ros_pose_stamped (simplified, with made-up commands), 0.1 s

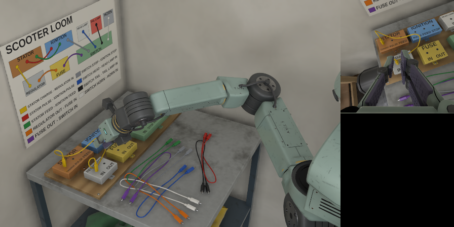R 829 113 163, 67 0 -74, -14 -98 -13, 15. Base. Camera 67 708 892, 53 -64 -56, -77 -64 -1
pose: {position: {x: 0.8295, y: 0.1127, z: 0.1629}, orientation: {x: -0.930, y: 0.089, z: -0.356, w: 0.036}}
gripper: {position: 0.0145}
base: {forward: 0.0000, left: 0.0000, turn_left: 0.000}

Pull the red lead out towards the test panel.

pose: {position: {x: 0.7871, y: 0.0780, z: 0.1567}, orientation: {x: -0.939, y: 0.169, z: -0.297, w: 0.027}}
base: {forward: -0.0001, left: 0.0000, turn_left: 0.000}
